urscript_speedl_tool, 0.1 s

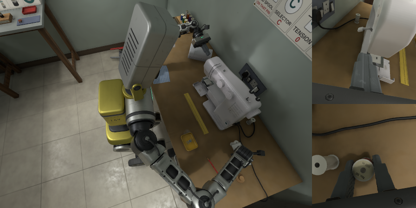R 477 880 125, 40 91 10, 25 0 -97, 28. L 348 719 738, 45 34 -83, -88 0 -48, 0. Base. Camera 923, 1 89 45, 100 -1 0

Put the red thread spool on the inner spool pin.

speedl(in_tool([0.064, -0.013, -0.148, 0.00, 0.00, 0.00]), a=5) # right
rq_move(208) # right
speedl(in_tool([0.000, 0.000, 0.000, 0.00, 0.00, 0.00]), a=5) # left
rq_move(255) # left
set_base([0.000, 0.000, 0.00])
